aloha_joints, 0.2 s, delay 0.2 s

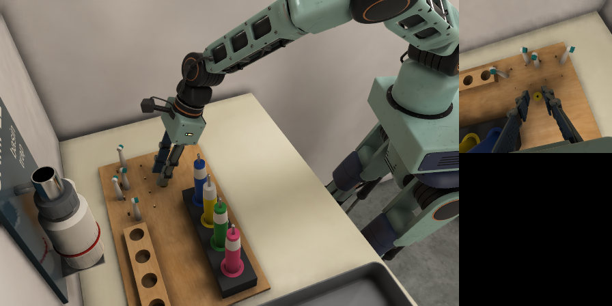R joints -35 53 -45 99 -99 -37 -73, 658 61 56, 41 13 -90, 29 -96 -1, 32. Torso joints 398. Base. Camera 557 667 721, -7 -70 -71, -99 10 0
[-0.609, 0.926, -0.785, 1.727, -1.720, -0.642, -1.282, 0.24, 0.398, 0.000, 0.000, 0.000]

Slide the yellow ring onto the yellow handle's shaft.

[-0.603, 0.937, -0.776, 1.724, -1.707, -0.634, -1.294, 0.24, 0.398, 0.000, 0.000, 0.000]
